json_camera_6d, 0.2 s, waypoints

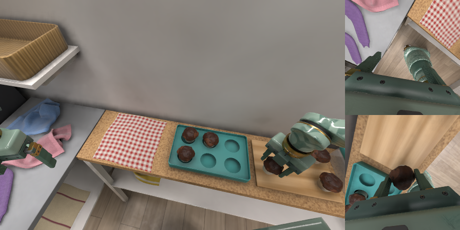R 345 172 555, 0 64 77, 54 65 -54, 61. L -369 128 408, 0 64 77, 99 -11 10, 110. Base. Head -8 50. Camera 620, 0 -64 -77
{"right": {"position": [0.345, 0.172, 0.555], "rotation": [0.842, -0.417, 0.342, 0.540, 0.646, -0.539], "gripper": 0.061}, "left": {"position": [-0.369, 0.128, 0.408], "rotation": [-0.146, -0.758, 0.636, 0.989, -0.111, 0.095], "gripper": 0.110}, "base": [0.000, 0.000, 0.000], "head": [-0.146, 0.872]}

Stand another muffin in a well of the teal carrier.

{"right": {"position": [0.251, 0.155, 0.569], "rotation": [0.844, -0.411, 0.343, 0.536, 0.649, -0.540], "gripper": 0.059}, "left": {"position": [-0.370, 0.128, 0.408], "rotation": [-0.146, -0.758, 0.635, 0.989, -0.112, 0.094], "gripper": 0.110}, "base": [0.000, 0.000, 0.000], "head": [-0.146, 0.872]}
